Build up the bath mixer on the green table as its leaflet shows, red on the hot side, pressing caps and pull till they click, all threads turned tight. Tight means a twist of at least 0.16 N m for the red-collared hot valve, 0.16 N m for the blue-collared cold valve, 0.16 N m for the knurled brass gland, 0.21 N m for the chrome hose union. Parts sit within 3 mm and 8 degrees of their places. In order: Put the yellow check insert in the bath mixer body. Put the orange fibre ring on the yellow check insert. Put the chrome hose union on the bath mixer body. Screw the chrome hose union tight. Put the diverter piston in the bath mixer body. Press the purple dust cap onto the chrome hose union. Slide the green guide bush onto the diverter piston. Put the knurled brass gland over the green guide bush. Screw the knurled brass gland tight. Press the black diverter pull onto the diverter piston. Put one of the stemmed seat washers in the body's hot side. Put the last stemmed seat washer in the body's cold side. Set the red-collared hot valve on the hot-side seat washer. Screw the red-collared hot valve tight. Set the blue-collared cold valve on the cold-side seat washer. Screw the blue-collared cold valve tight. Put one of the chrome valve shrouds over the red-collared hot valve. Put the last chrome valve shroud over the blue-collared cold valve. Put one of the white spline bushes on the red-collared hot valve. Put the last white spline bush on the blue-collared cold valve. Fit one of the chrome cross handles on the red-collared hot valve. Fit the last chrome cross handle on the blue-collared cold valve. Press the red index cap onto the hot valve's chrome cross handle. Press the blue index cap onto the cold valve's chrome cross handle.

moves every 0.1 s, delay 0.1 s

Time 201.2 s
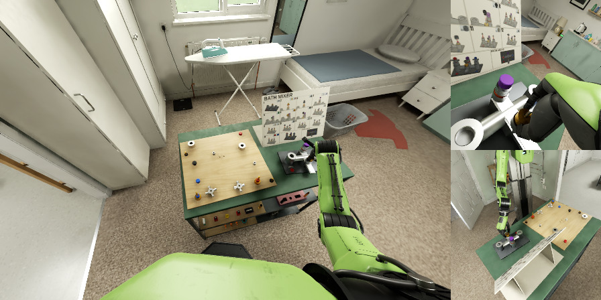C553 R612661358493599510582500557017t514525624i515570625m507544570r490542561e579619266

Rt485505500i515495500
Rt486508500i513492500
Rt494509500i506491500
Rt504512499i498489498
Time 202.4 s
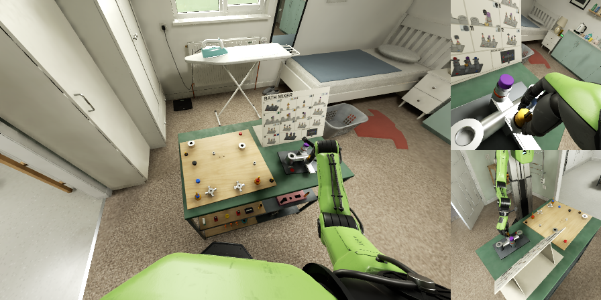C553 R612661358493599510582500557009t505530625i524563626m507544570r490542561e578619266

Rt512514496
Rt510515495i496487496
Rt504500499i497501500
Rt502498499i498503500
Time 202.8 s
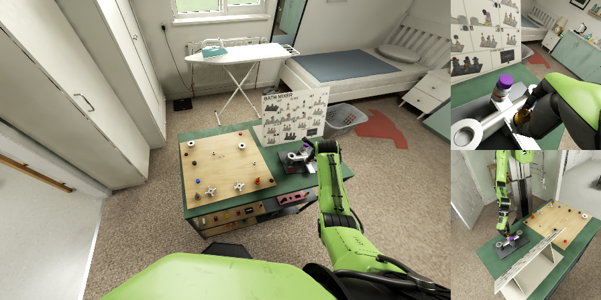C553 R612661358493599510582500557012t514528625i516565626m507544570r490542561e578619266

Rt500496500i499505500
Rt498497500i502504500
Rt492499500i508501500
Rt486504500i513497500
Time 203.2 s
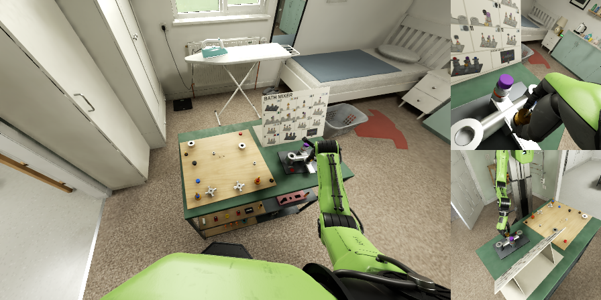C553 R612661358493599510582500557018t513524625i516570626m507544570r490542561e579619266

Rt484508500i514493500
Rt490509499i509492499
Rt500511499i501490498
Rt509513499i495487497
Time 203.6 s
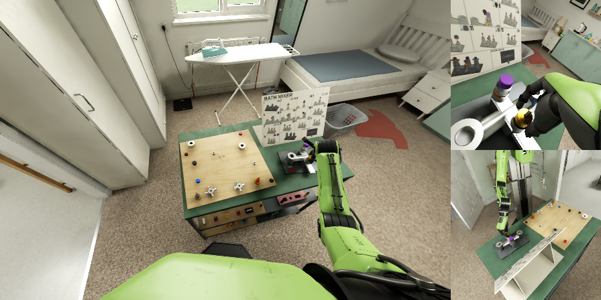C553 R612661358493599510582500557007t497532624i531563625m507544570r490542561e578619266

Rt512513499i493486497
Rt512509500i494490498
Rt512508499i494491497
Rt513509498i494491496
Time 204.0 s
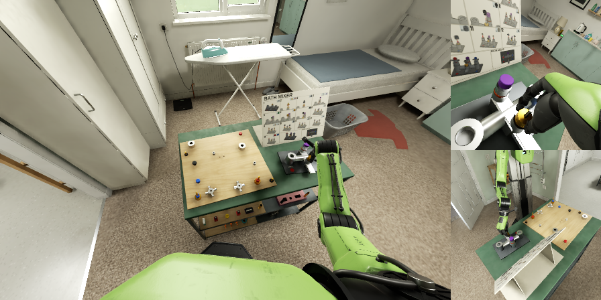C553 R612661358493599510582500557003t500534625i529559626m507544570r490542561e579619266

R500501500t513510497i493491495
Rt513511497i493490496
Rt513512496i493490495
Rt512513496i494489496
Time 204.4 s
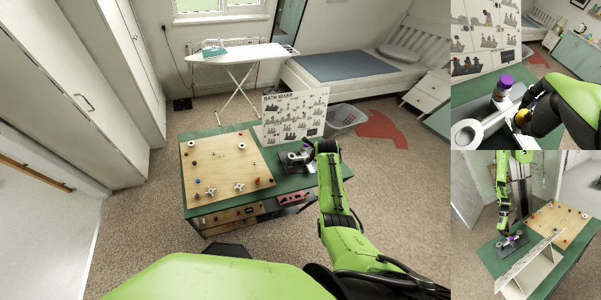C553 R612661358493599510582500557009t506529625i523564626m507544570r490542561e578619266

Rt511514496
Rt509515495i497487496
Rt502499499i497502500
Rt501496499i499505500
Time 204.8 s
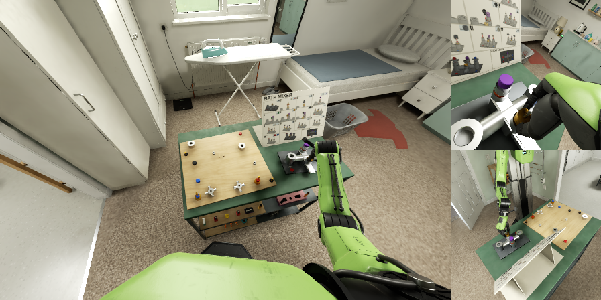C553 R612662358493599510582500557012t514528625i515566625m507544570r490542561e578619266

Rt499496499i501505500
Rt494498500i505503500
Rt488502500i511498500
Rt485506500i515494500
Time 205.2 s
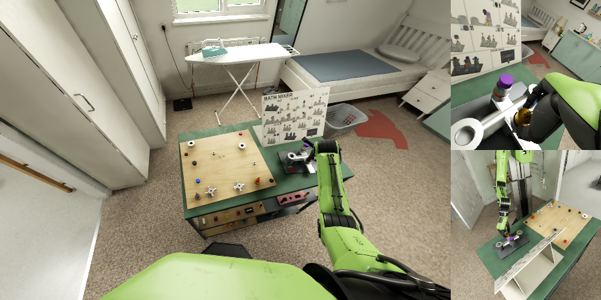C553 R612662358493599510582500557019t511524624i518571625m507544570r490542561e578619266

Rt487508500i512492500
Rt496509500i505491499
Rt505512500i497489498
Rt511514499i492486497
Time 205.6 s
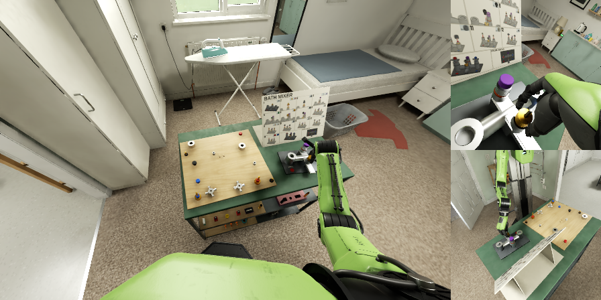C553 R612662358493599510582500557005t498533624i531561625m507544570r490542561e578619266

Rt512509500i493490498
Rt512509499i494491497
hold
Rt512510498i494491496
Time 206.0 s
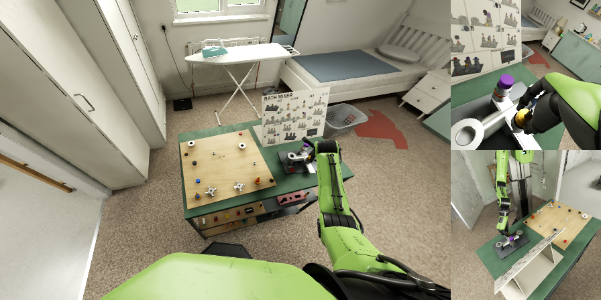C553 R612661358493599510582500557005t501533625i528560626m507544570r490542561e578619266

Rt513510497i494490496
Rt513511496i493490495
Rt513513496i494489496
Rt511514496i494488496
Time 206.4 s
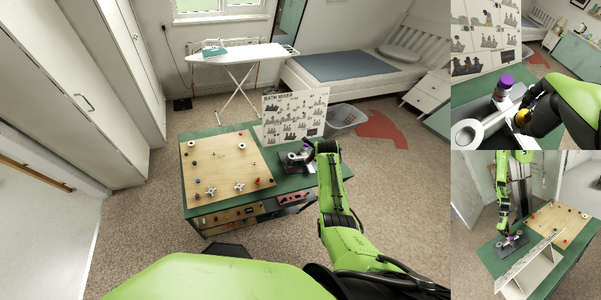C553 R612661358493599510582500557010t508529625i522564626m507544570r490542561e578619266

Rt509515495
Rt503500499i496501500
Rt500497499i498504500
Rt499496500i499505500
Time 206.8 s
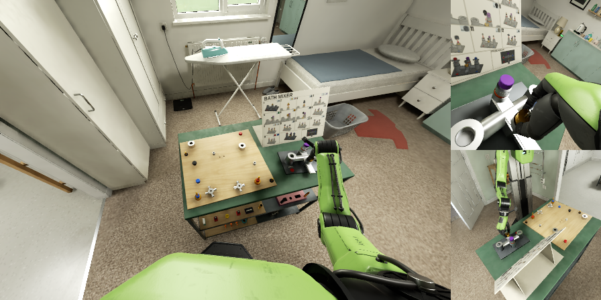C553 R612661358493599510582500557013t515527625i516567626m507544570r490542561e578619266

Rt496497500i503503500
Rt490500500i509500500
Rt485504500i514496500
Rt485508500i514493500
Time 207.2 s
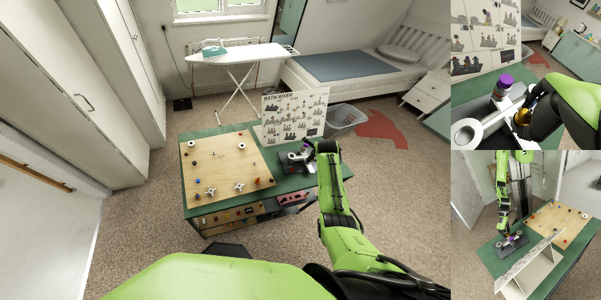C553 R612662358493599510582500557018t509524624i521570626m507544570r490542561e578619266

Rt492509499i508492499
Rt502511499i500489498
Rt509514499i493487497
Rt511513498i492487496
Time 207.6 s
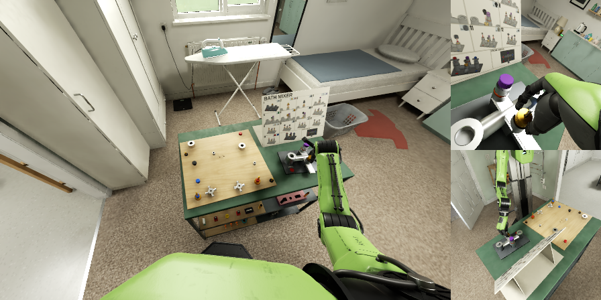C553 R612662358493599510582500557002t499535624i531559625m507544570r490542561e578619266

Rt512508500i494491497
Rt512508499i494491497
Rt513508498i494491496
Rt514509498i494491496
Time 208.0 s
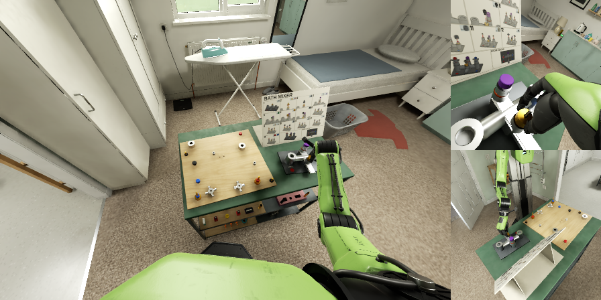C553 R612661358493599510582500557004t501533625i527561626m507544570r490542561e578619266

Rt514510497i494490496
Rt514512497i494489496
Rt513513496i494488496
Ri495487496
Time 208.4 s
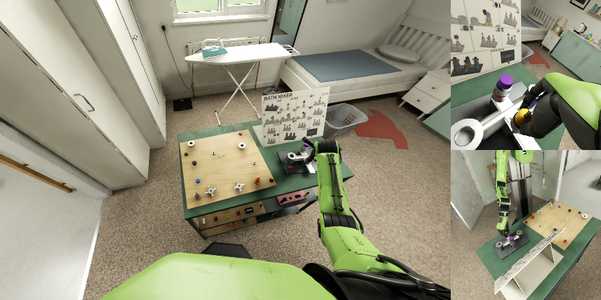C553 R612661358493599510582500557010t508529625i521565626m507544570r490542561e578619266

Rt510515495
Rt503498499i498502500
Rt501496499i500505500
Rt498496500i501505500
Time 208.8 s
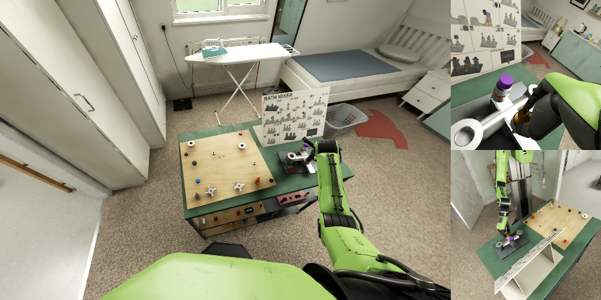C553 R612661358493599510582500557014t515527624i515567626m507544570r490542561e578619266

Rt493498500i507502500
Rt487503500i512497500
Rt485507500i515493500
Rt488509500i510492500
